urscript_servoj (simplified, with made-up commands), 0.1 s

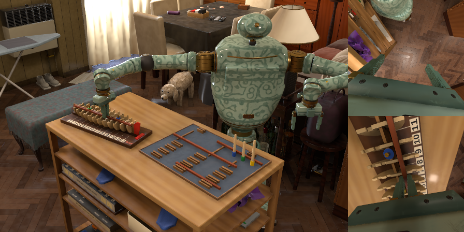R joints 112 102 -102 63 -128 109 -131, 241 -759 98, 0 0 -100, 83 -56 0, 9. L joints 97 60 -93 132 120 -106 105, 371 234 95, 0 0 -100, 0 100 0, 110. Torso joints 305. Base. Camera 1999 -391 1016, -88 -1 -47, 0 100 -1
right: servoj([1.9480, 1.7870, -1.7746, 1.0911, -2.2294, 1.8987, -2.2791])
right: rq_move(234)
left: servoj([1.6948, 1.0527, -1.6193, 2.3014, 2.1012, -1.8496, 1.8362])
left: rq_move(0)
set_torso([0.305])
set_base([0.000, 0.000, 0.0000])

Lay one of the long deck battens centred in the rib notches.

right: servoj([1.9480, 1.7850, -1.7771, 1.0884, -2.2268, 1.8964, -2.2785])
right: rq_move(211)
